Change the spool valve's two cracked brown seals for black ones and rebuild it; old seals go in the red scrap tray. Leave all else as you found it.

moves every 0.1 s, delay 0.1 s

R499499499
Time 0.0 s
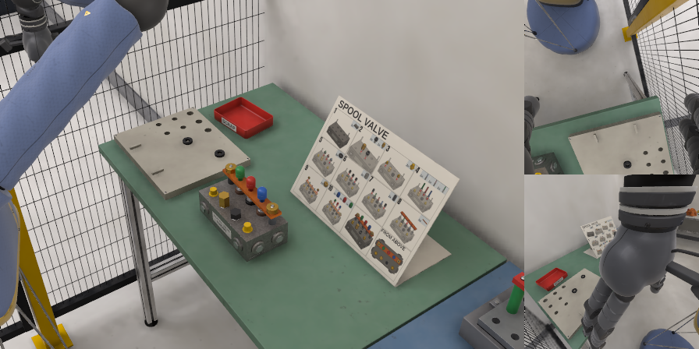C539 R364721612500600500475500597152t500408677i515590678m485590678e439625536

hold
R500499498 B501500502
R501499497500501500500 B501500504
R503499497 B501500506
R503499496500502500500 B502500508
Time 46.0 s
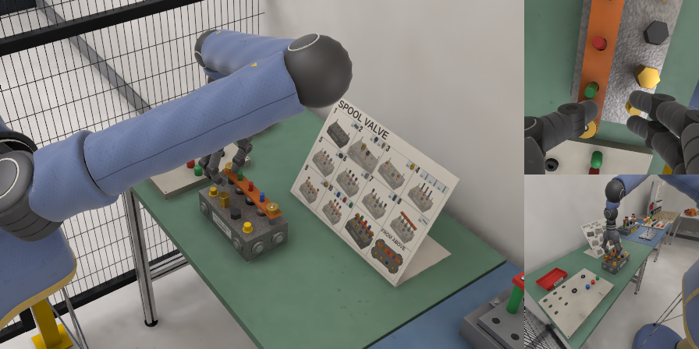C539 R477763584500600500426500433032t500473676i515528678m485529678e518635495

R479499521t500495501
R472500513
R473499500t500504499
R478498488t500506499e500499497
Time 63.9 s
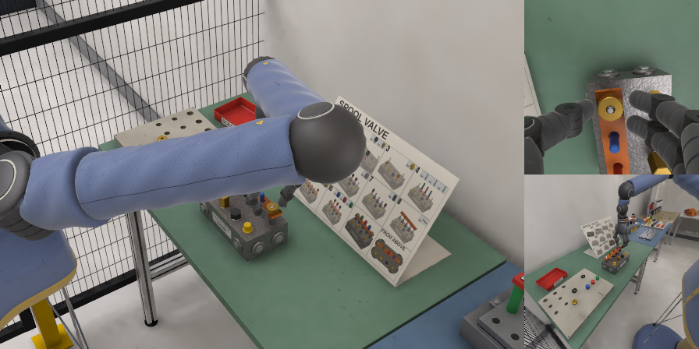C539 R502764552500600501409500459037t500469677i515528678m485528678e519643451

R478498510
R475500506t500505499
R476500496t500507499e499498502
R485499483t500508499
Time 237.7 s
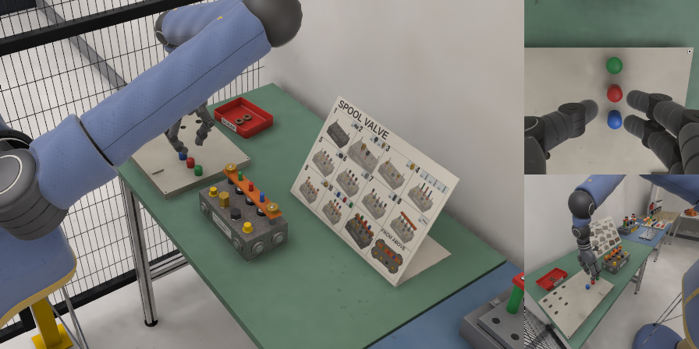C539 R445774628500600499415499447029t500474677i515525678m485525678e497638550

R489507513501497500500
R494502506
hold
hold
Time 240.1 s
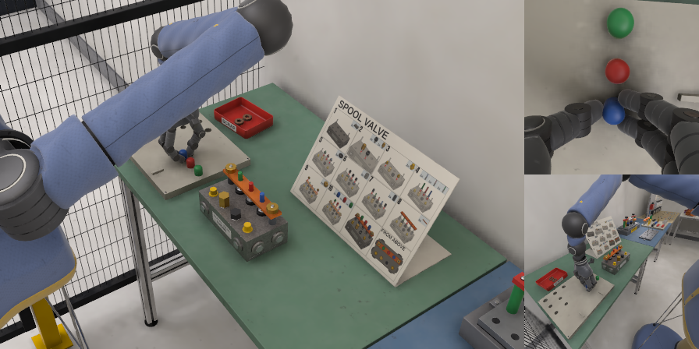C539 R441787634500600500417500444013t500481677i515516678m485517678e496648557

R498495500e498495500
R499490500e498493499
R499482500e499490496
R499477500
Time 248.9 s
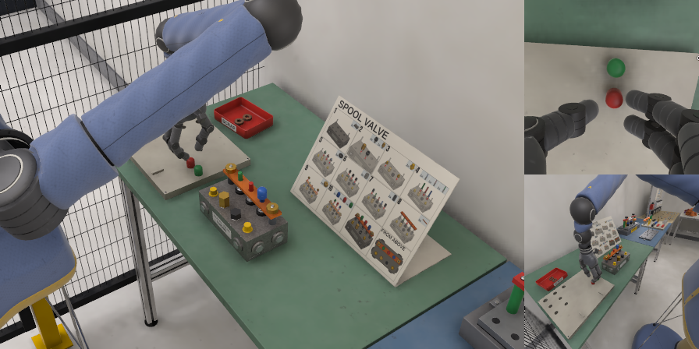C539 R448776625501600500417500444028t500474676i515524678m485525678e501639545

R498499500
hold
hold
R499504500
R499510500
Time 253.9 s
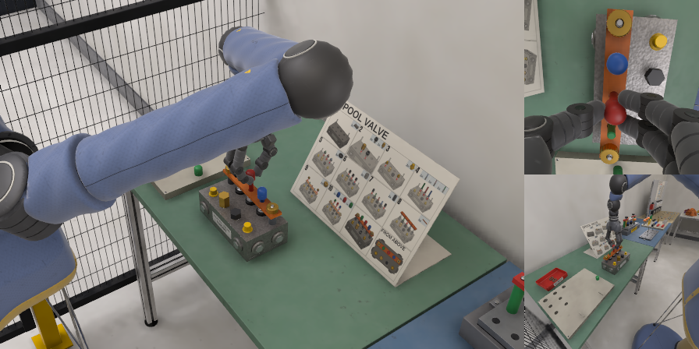C539 R492757572500600500417500444012t500483676i515516677m485518678e516629475

hold
hold
R498502500t500514494i500490496m500488495
R498506501t500520491i500485494m500483493
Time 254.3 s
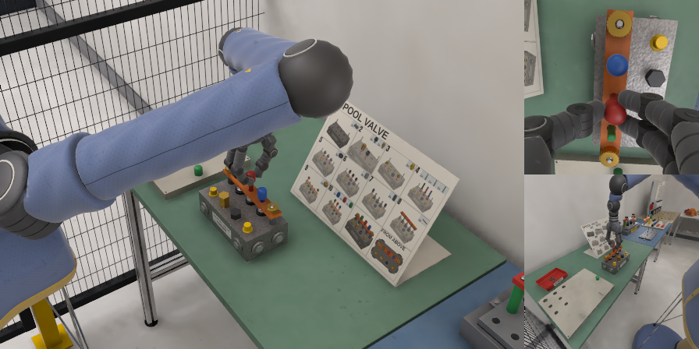C539 R491757572500600500417500444012t500483676i515516677m485518677e516630475

R498508501
R499508501i500485494m500483493
R499508500t500520491
R498508500
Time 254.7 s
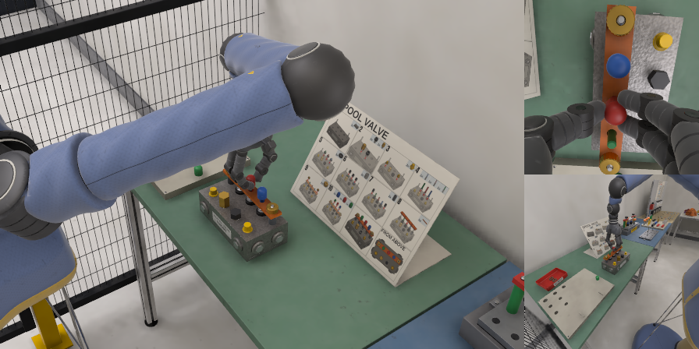C539 R492761572500600500417500444011t500483676i515516677m485517677e517632476

R498508500
R498510500
R499510500
hold
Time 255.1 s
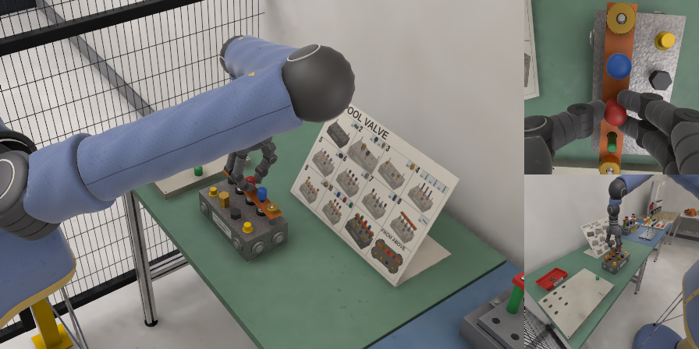C539 R492762572500600500417500444010t500484675i515515676m485517677e518633477

hold
R498509499
hold
R498505499
R498501499
R498498499e499498497
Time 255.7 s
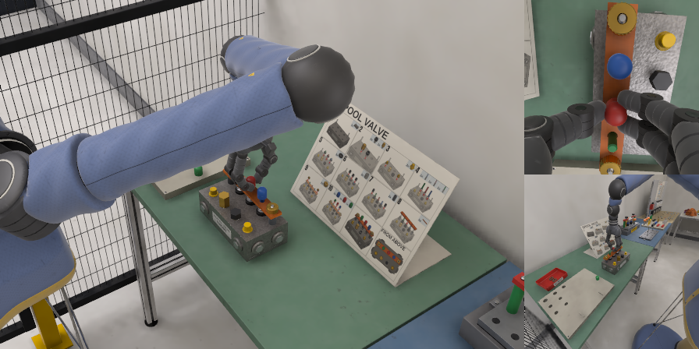C539 R492762572500600500417500444010t500484675i515516676m485517677e518633477

R498495499
R497494500
hold
hold
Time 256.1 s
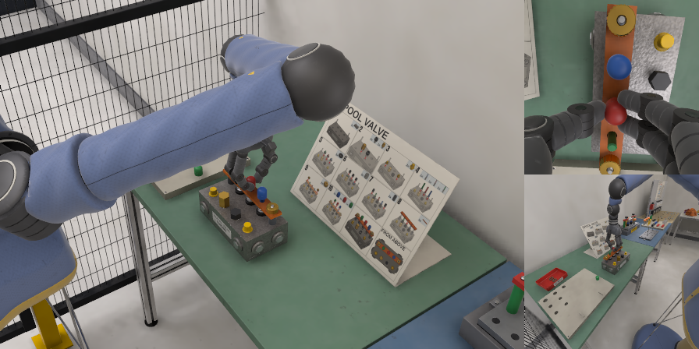C539 R492761572500600500417500444011t500484676i515516677m485518677e517632476

Rt500515493i500488495m500487495
Rt500505498i500496499m500496499
Rt500499500i500501500m500501500
Rt500498500i500502500m500502500
Rt500498500i500503500m500503500
Rm500502499
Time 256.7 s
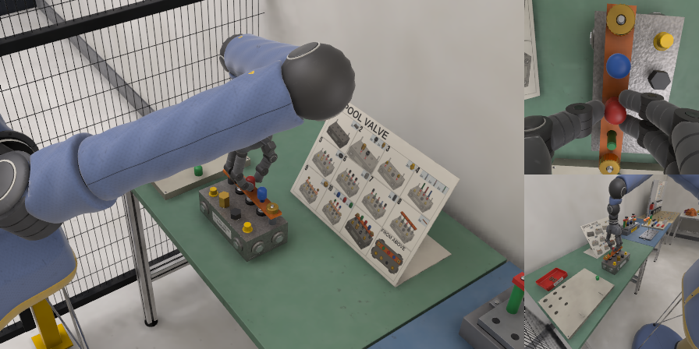C539 R491761572500600500417500444016t500481676i515518678m485520678e517631476

R499499500
Ri500501499m500499499
R499498500t500496499i500503499m500502500
R498492500t500495500i500504500m500503501
R497485501t500495500i500504501
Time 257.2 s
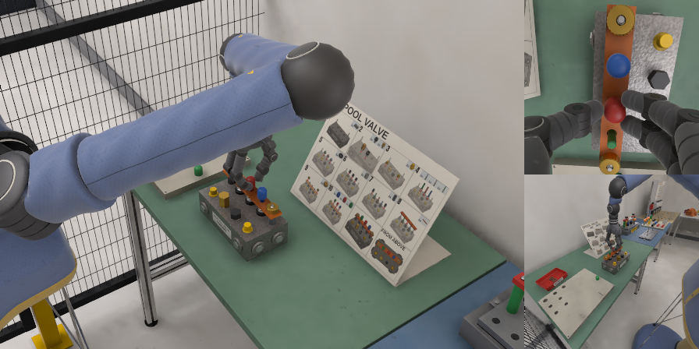C539 R492760572500600500417500444020t500478676i515521677m485522677e517631476

R492481507t500497501i500503501
R484481516t500498501
R475490528m500501500e495491531
R468501536i500501500e495495545
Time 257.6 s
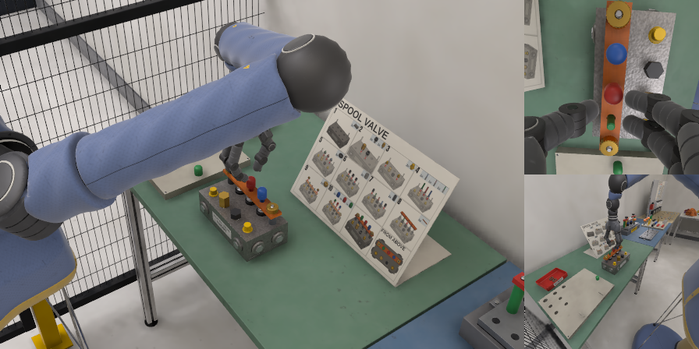C539 R487753577500600500417500444027t500474677i515524678m485524678e514626483

R464508539e496501550
R465511539e496505549
R467516536e496509548
R468521534e496514547
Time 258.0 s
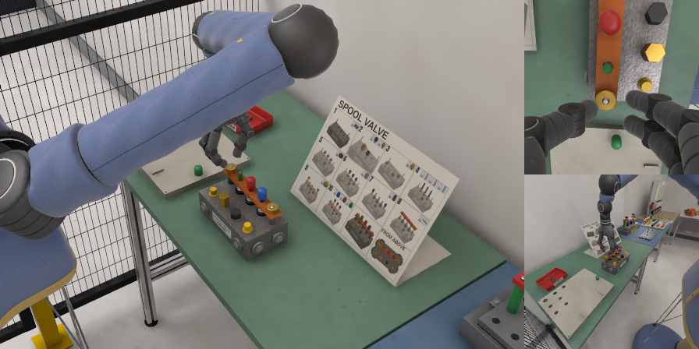C539 R473757594500600499417500444028t500474677i515525678m485524678e511627506

R469526533e496518547
R470529532e495521546
R472528530e495521541
R476524526e494519535
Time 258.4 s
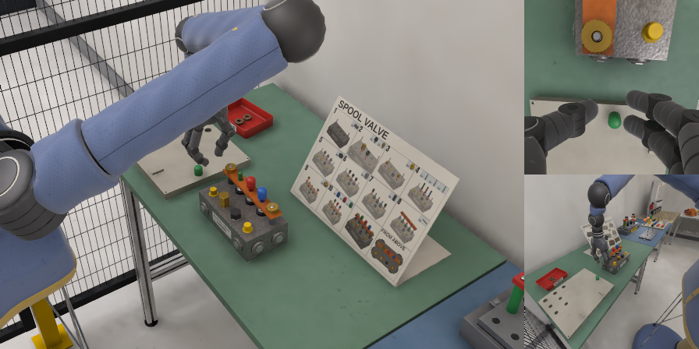C539 R460769608500600499417500444028t500474677i515525678m485525678e508634528

R482517518e496515525
R489510511e498510514
R494504505
hold
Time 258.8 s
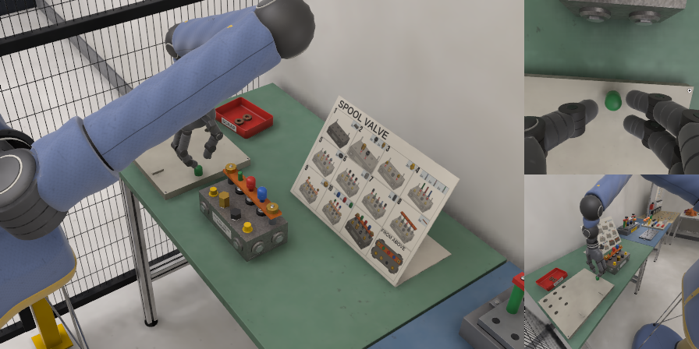C539 R454776615500600499417500444028t500474677i515525678m485525678e505638536

hold
hold
R498504501
R499510501
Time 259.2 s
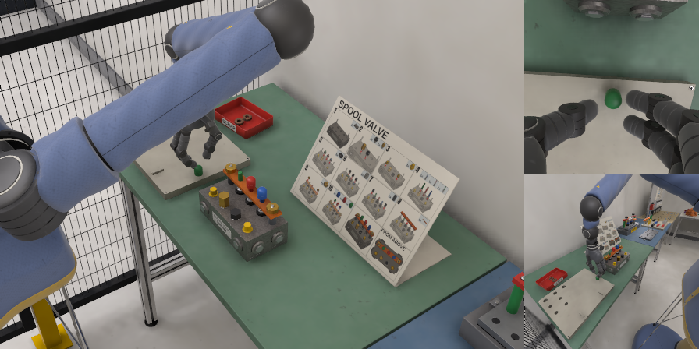C539 R454776615500600500417500444028t500474677i515525678m485525678e506639536

R499517501
R499521501
R499518500
R499511500
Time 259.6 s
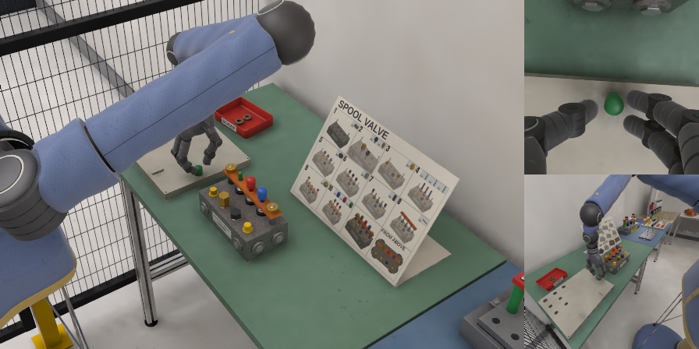C539 R454785616500600500417500444028t500474677i515525678m485525678e507644539

hold
hold
R499499500
Rt500505500i500496500m500495500
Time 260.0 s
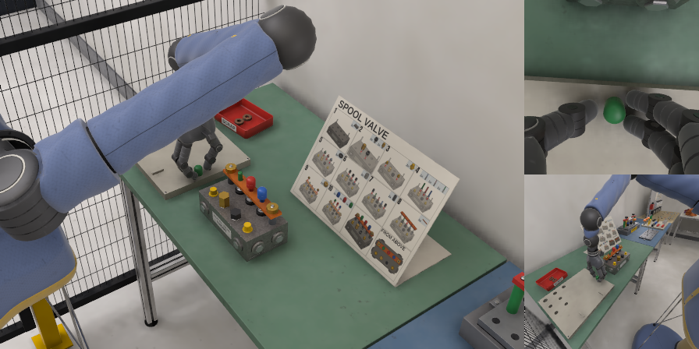C539 R454786616500600500417500444028t500474677i515525678m485525678e507646539

hold
Rt500505500i500496500
Rt500505500i500496500m500495500
Rt500505500i500496500m500495500
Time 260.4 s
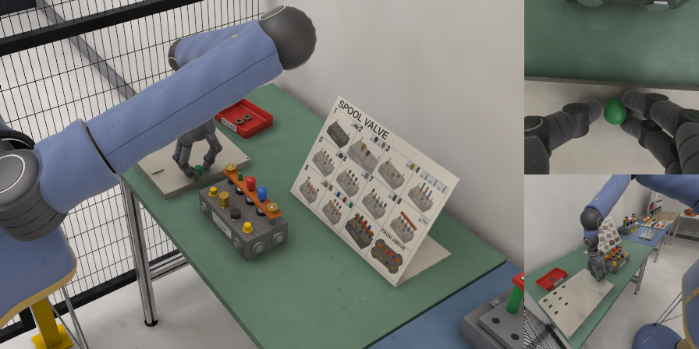C539 R454787616500600500417500444019t500479677i515521678m485520678e507646539

Rt500505500i500496500
Rt500500499i500495500m500501500
Rt500504498i500498499m500497499
Rt500509496i500495498m500493497
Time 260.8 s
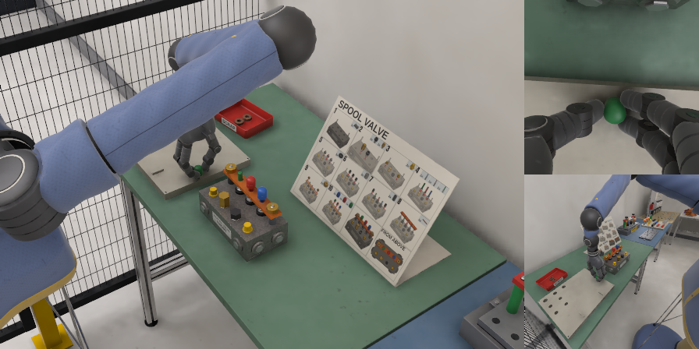C539 R454787616500600500417500444015t500480677i515518678m485519678e507646539

Rt500512496i500495497m500491497
R499497500i500494497
R498492500t500509497i500493498m500493498
R498485500e499491495
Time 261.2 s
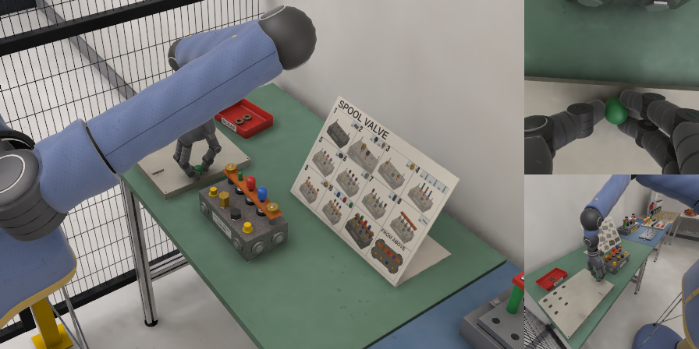C539 R454786616500600500417500444012t500483676i515519678m485517678e507645539

R499479500i500492498e498486493
R499478500e499487492
R498482500e499490494
R498489500
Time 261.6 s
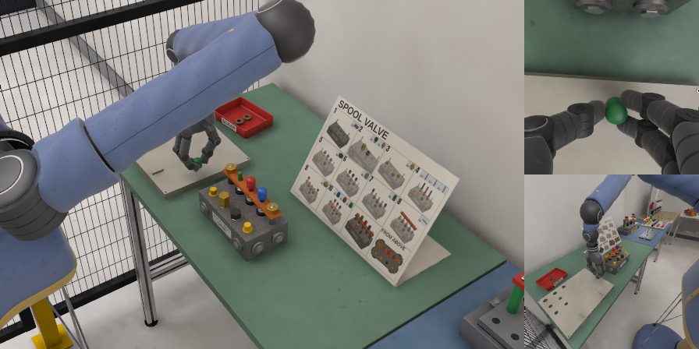C539 R454778616500600500417500444012t500483676i515518678m485516678e506639536

R499494501
hold
hold
hold
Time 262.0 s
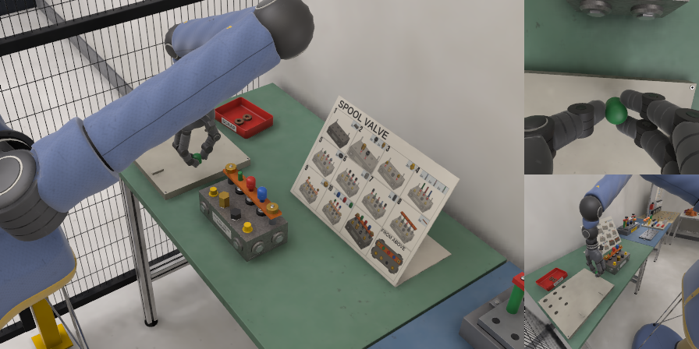C539 R454776616500600500417500444011t500483676i515518678m485516678e505638536

R501495496
R506491492
R512485486
R517480480
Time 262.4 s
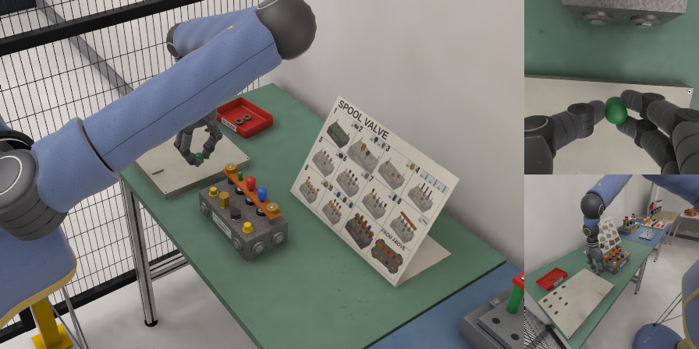C539 R457773612500600500417500444011t500483676i515518678m485516678e507636531

R521474475e509485462
R524471472e509483456
R526471471e508485454
R527473471t500510496i500491496m500493497e506487454
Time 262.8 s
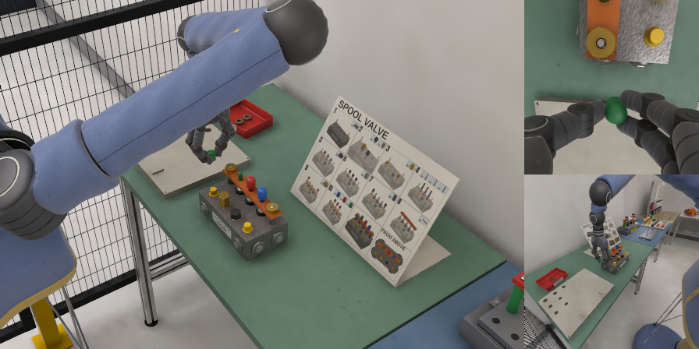C539 R468761601500600501417500444012t500483676i515518678m485516678e511629512

R528477470t500511496i500490496m500492497e506490454
R528483468t500512495i500489496m500491497e507495455
R526490470e507500460
R523496475t500510496i500491496m500493497e506503467
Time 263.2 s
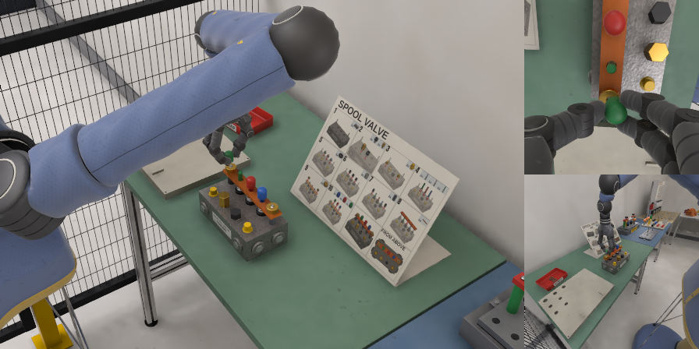C539 R480754587500600501417500444011t500483676i515518678m485516678e513626492

R514504484t500509497i500492497m500494498e505506481
R505508493t500508497e504507494
R501506499e503505499
R499501500
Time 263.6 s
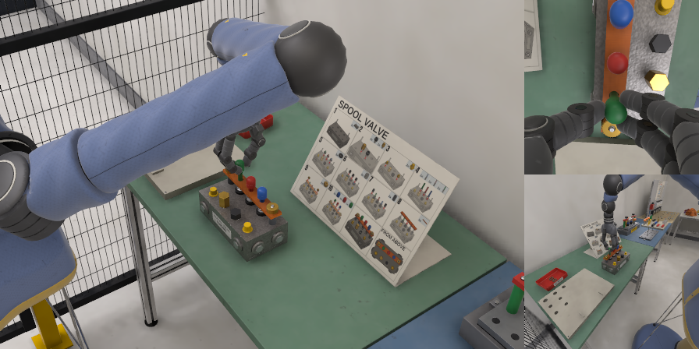C539 R485757583500600500417500444012t500483676i515518678m485516678e515628488

hold
hold
R499502500t500510496i500491497m500493497
R498506501t500514494i500488495m500489496
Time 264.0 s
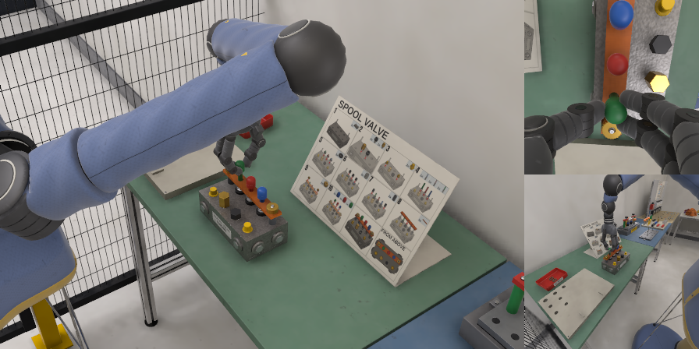C539 R485757582500600500417500444012t500483676i515518678m485516678e515628488

R498509501t500515494i500487495
R498509501
R498508500
R498508500
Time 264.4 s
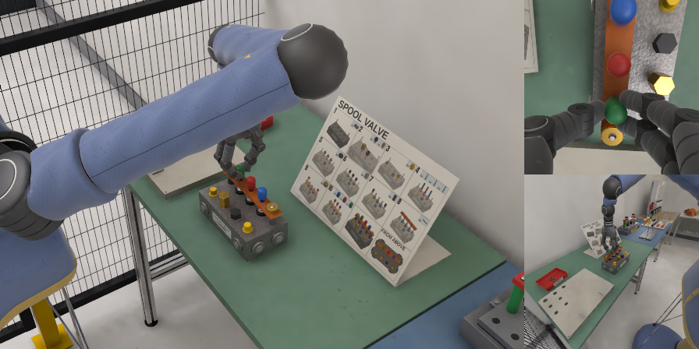C539 R484761583500600500417500444011t500483676i515518677m485516677e516630489

R498508500
R499511500t500517493i500486495m500488496
R499510500t500520491m500486495
Rt500522490i500484495m500484494
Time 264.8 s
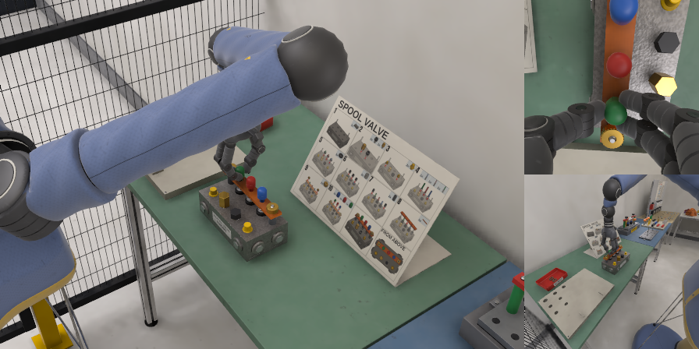C539 R484762583500600500417500444010t500484676i515517677m485516677e516631490

hold
Rt500521490
Ri500484494
R498505499
R498501499
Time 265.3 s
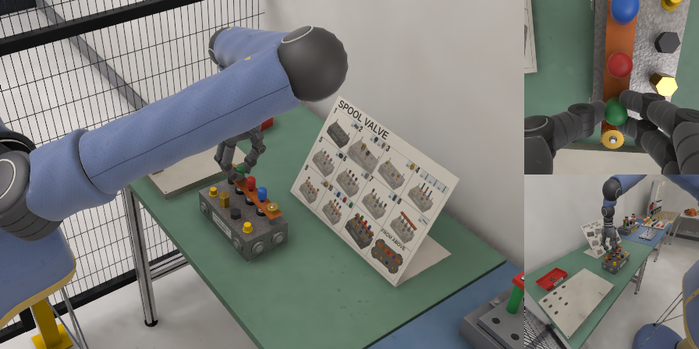C539 R484762583500600500417500444010t500484676i515517677m485516677e516631490

R498498500e500498497
R498495500e499496497
R497494500
Rt500519491i500485495m500486494
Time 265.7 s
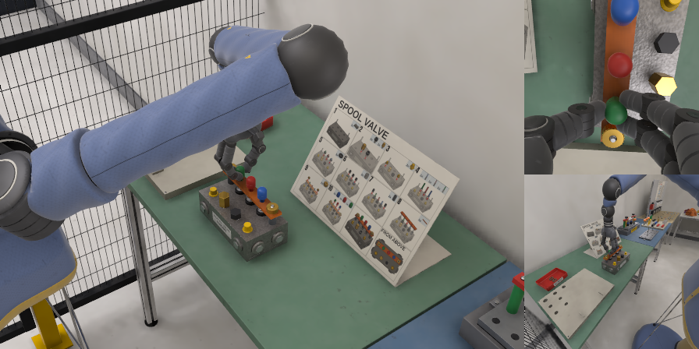C539 R484762583500600500417500444010t500484676i515518677m485516677e516630489

Rt500521490i500484494m500484493
hold
Rt500516493i500487495m500488495
Rt500506498i500496499m500496499
Rt500499500i500501500m500501500
R499496500t500498500i500502500m500502500
Rt500497499i500503499m500503499
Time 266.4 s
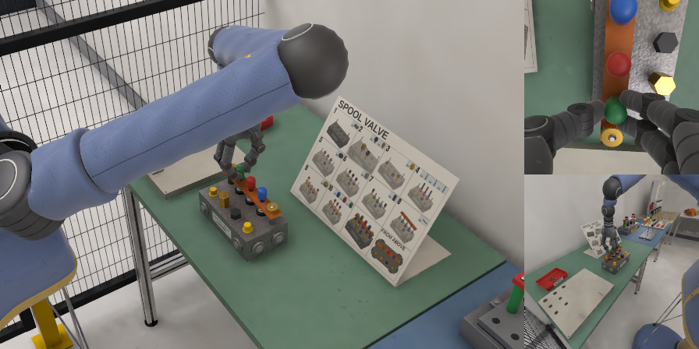C539 R484761583500600500417500444014t500482677i515519678m485517678e515630489

Rm500503499
Ri500502500
Rt500499500
R498498500t500495501i500503501m500504501
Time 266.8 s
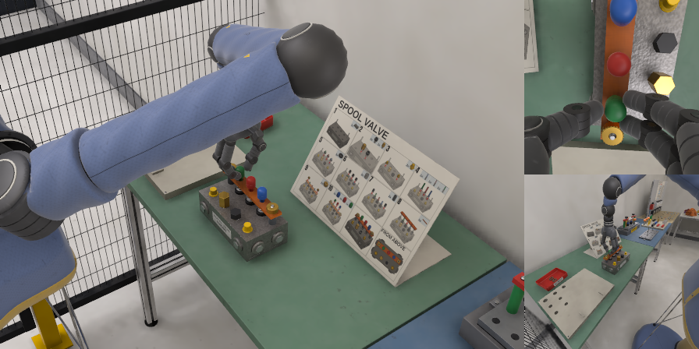C539 R484761583500600500417500444019t500479676i515522677m485520677e515630489

R498492500m500504501
R497483500t500495501
R491472500
R482465501t500496500i500504500m500504500e491481495
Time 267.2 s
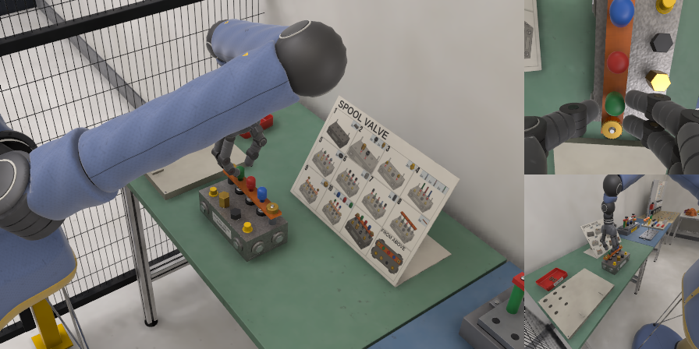C539 R483754583500600500417500444027t500474677i515524678m485524678e514626487

R470462502t500488500i500512500m500512500e488477500
R461464503t500485500i500516500m500516500e488478504
R460466504e487480506
R464471503t500493500e488482505
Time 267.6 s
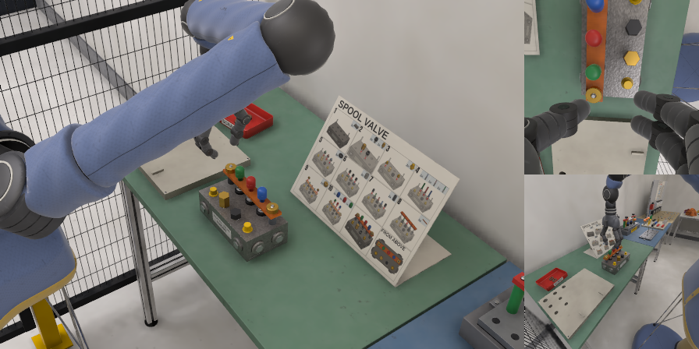C539 R469739584501600501417501444055t500461677i515538678m485538678e508616489

R473478502e492487503
R482485501
R491493500
hold
